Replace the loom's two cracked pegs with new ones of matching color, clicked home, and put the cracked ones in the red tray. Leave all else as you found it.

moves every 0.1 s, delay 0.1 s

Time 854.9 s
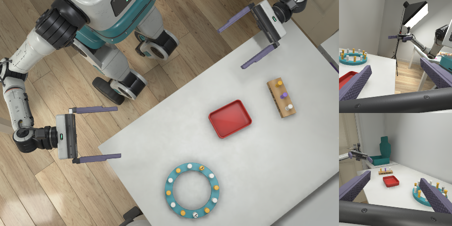C578 R466751286599507509508516402128e368777342 L551757353420507441442465574128e561766452

hold
B503500495
B510500484
B520499468
R500501499 L500501498 B530499453
B537498442
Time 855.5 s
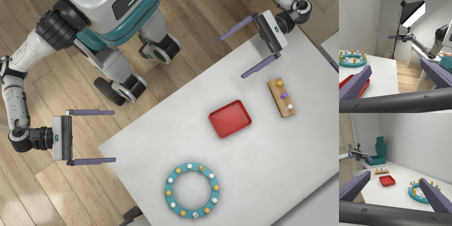C578 R460751280600507500499516401128e369777344 L552757339415507448449465579128e570767437

B541498435
R499500499 B543497431
B542497432
B539498438
B533499448
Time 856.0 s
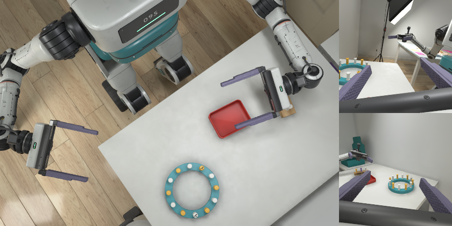C578 R443751266597507475475516405128e370777351 L546757300405507471470465589128e588766390

B524499461
R501500501 B515499476
L500499501 B506499490
R501499501 L501499501
hold
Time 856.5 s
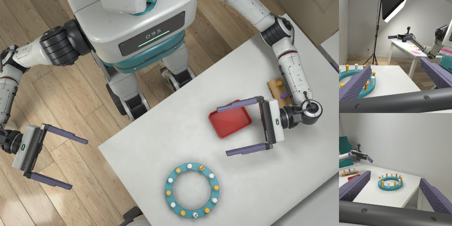C578 R437751262594507468467516407128e371777353 L543757287402507479478465591128e591766374

hold
hold
hold
R501500499500500500497 L500500500500500500496
R505502496500501501500 L499502498500498498500
R511504491501501502489 L497505495501496496484
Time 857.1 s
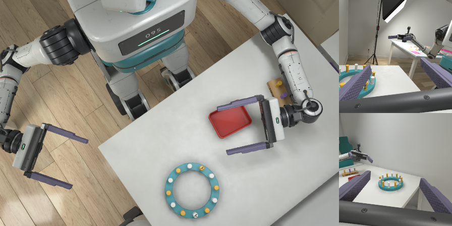C578 R437751262594507467467516407126e371777352 L543757288403507478477465591128e592766374

R521507483502502505500 L494509490502494493500
R529510474502504507490 L493512485502491490470
R536513470503505508500 L492514483503489487500
R540514470504505509489 L491516482503488486486
R542515471503505510500 L491516481503488486500
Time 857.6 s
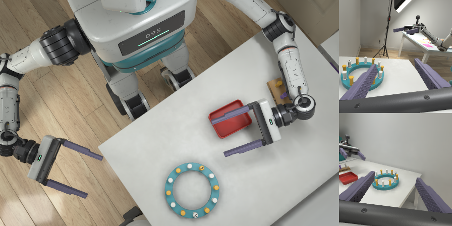C578 R452756250591519463460516410098e365770337 L539763281410526464457467584088e594765377

R544516473503506510489 L492516482503487486486
R544515478504506510500 L493515483503488486500
R543514484504506510487 L493514484503489487486
R534512491502505508500 L494511488502491490500
R523508497501503505500 L496507492501494494500
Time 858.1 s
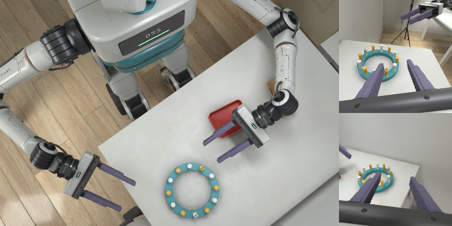C578 R476764238582538456449513415072e360744309 L534771271429549449433477571056e596761376

R517506500502503504500 L498505494501495495500
R515506499502503504500 L498505494501496495500
R515506498501502504500 L497506495501496496500
R518507500502502504487e524540488 L497506494501496495486
R528512505503504507500 L496509490502493492500
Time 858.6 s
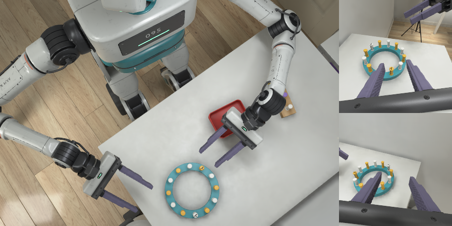C578 R485768237576546454444511418072e369750300 L533774268439556444425483564056e596759374

R539517512504505510473 L494512486503489488474
R543518520504506512500 L494513485503488487500
R539518527504507513465 L495512486502489488496
R533516531504507512500 L496509490502492491500
R527515530504506511496 L498505493501495494500
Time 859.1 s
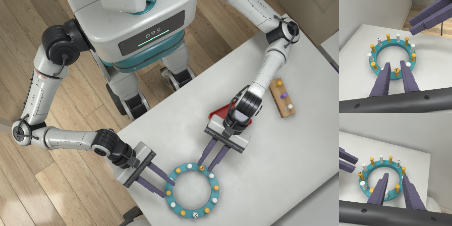C578 R506777247560563450434504425034e402770287 L530781261463569437412497548026e592756363

R519511524503504508500
R512507515502502505500 L500501499
R505504507
R501502502501500501500
hold
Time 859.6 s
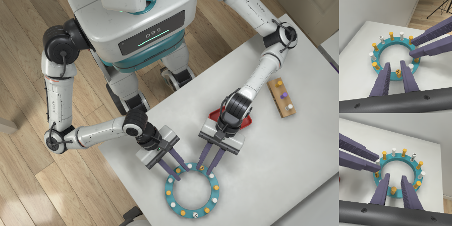C578 R513781256550570450429500429030e416773285 L530782259468570437411500546026e591756362

hold
R498506500 L499506500
R497513500 L497513500
R497522501500501500500 L497518500
R498527500 L499520501
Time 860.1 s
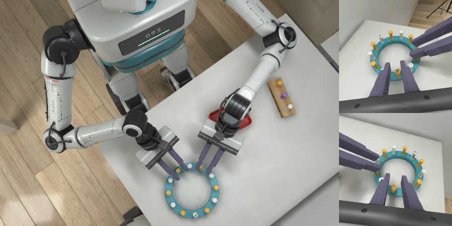C578 R512785256550571450429500429030e413775287 L529785259468570437411500546026e591758363

R499526500 L500517500
R500522500 L500514499
R500521500 L500509499
R500521500 L500506499
R499523501 L501504499
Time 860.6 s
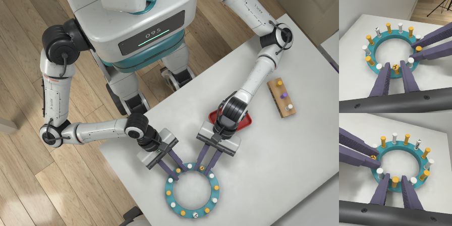C578 R513796256551569449429500430030e409778291 L529793259468570437411500546026e590761364

R498528500
R497530500
R496530503 L500501499501500500474
hold
hold
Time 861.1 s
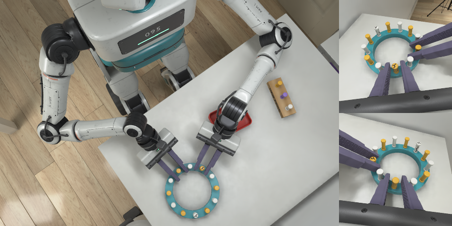C578 R513796256553565446429500430030e407779293 L529793260468571437411500546026e590761364

hold
hold
L500501498
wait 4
L500502497
L500502496
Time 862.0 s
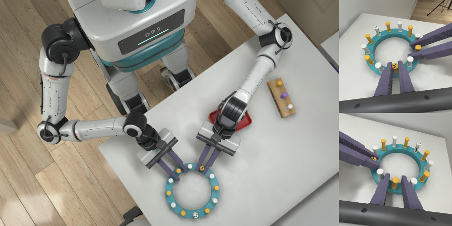C578 R513796256553565446429500430030e407779293 L529793259468571437411500546014e590761364

hold
R496530503
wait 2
L500498498
L500495499
L500490499
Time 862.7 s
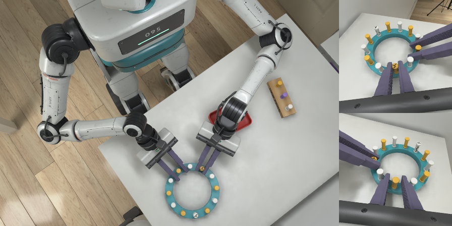C578 R513796256553565446429500430030e407779293 L529793259468571438411500546014e589761364

L500486498
L499484498
L500488499
hold
hold
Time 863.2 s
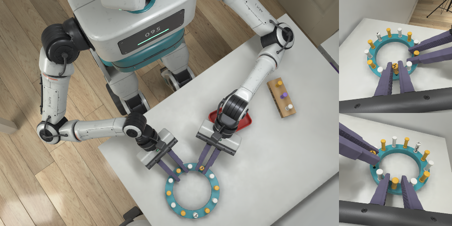C578 R513796255554565446429501430030e407779293 L528787259468570437411500546014e590759363

hold
hold
hold
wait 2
L501503499
hold
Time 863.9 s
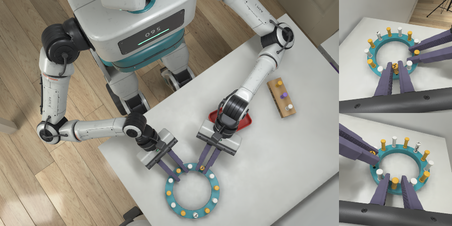C578 R513796255554565446429501430030e407779293 L529788260468571437411500546014e590759363

hold
L501502498
hold
R495528504 L501499498
R496526504 L501492498
R496523504 L502482501
R496519504 L504471507501498500500
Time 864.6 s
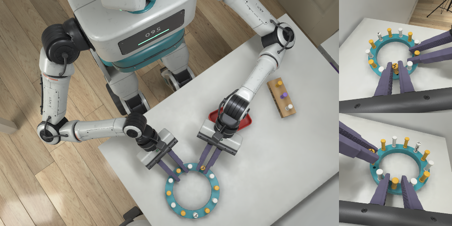C578 R513796255553566447429501430030e407778292 L529784260468571437411500546014e591757362

R496516504 L511474519503495499500
R496514504 L518487534506491498500
R496513504 L522499544507489498500
L524505548507489498500
L525508548508489498500
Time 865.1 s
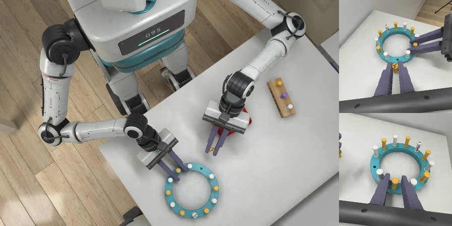C578 R513796256552568448429500430030e408778292 L539777279480577439405500531014e599752372

L525509548508488498500
L522513544507489498500
L519522538506491498500
L513529525505494499500
L506533511
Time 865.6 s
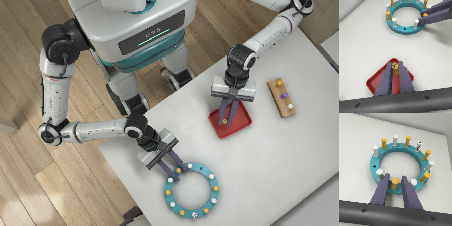C578 R513796256552568448429500430030e408778292 L549786300493583445401500513014e604752389

L501529502501499500500
L500521500
L500511500500500500512
L500505499
hold
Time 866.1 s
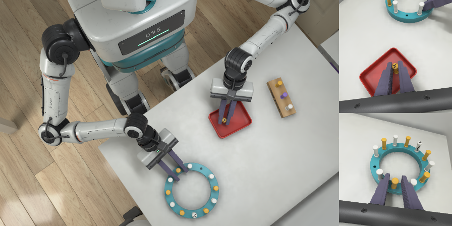C578 R513796256552568448429500430030e408778292 L550795301493584446401500512014e603755392

hold
hold
hold
hold
hold
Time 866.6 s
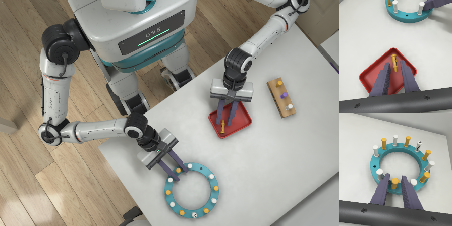C578 R513796256552568448429500430030e408778292 L550795301493584446401500512026e603755392

hold
L500500500
L500499500
L500498500
hold
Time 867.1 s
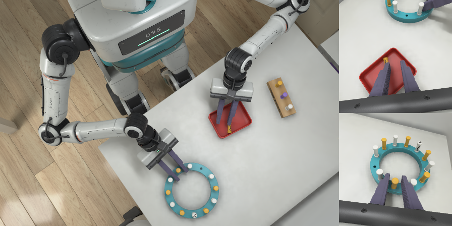C578 R513796256552568448429500430030e408778292 L550794301493584446401500512026e603755392

hold
hold
L500495499
L500486500
L504474501
L511466502499499500500
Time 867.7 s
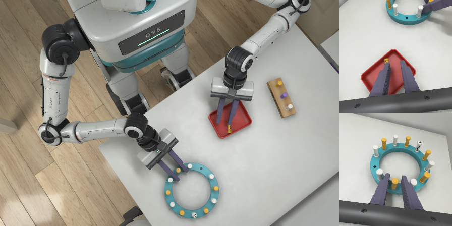C578 R513796256552568448429500430030e408778292 L550790301493584446401500513026e604753391

L527474506498497500500
L542487510496496500500
L549497515495495500500e508474561
L550501519495495500500
L548502522495495500500
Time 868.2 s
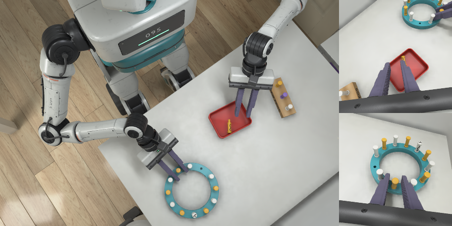C578 R513796256552568448429500430030e408778292 L569780307497580440400501506026e608740415

L546502526495495500500
L542502531495495500500
L539502534495495500500
L534502534495495500500
L530501532496495500500
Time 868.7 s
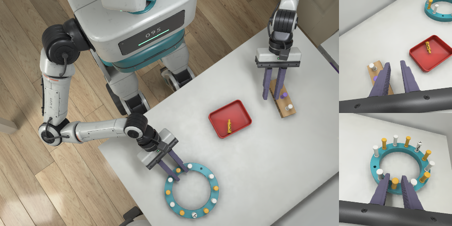C578 R513796256552568448429500430030e408778292 L592781324503574432400501496026e597712443

L521501524497496500500
L513501514498498500500e488486510
L506501506e495496504
Le498500503
hold
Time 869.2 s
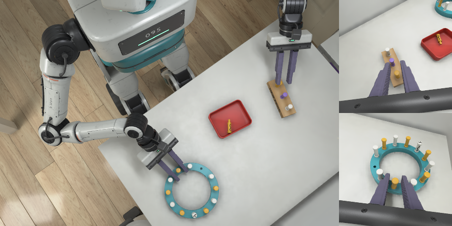C578 R513796256552568448429500430030e408778292 L600782333506571429400500492026e591703449

hold
L500505499
L499510499
L500514500
L500515500
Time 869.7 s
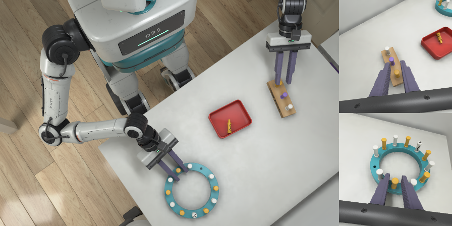C578 R513796256552568448429500430030e408778292 L600784333506571430400500492026e592705448

L500516499
L500515499
L500513499
L500511499
L500507500
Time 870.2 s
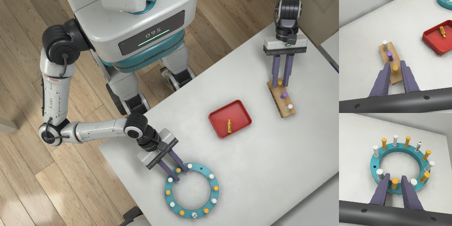C578 R513796256552568448429500430030e408778292 L600792333506571430400500492026e594709447

hold
hold
L500500499500500500474
hold
hold
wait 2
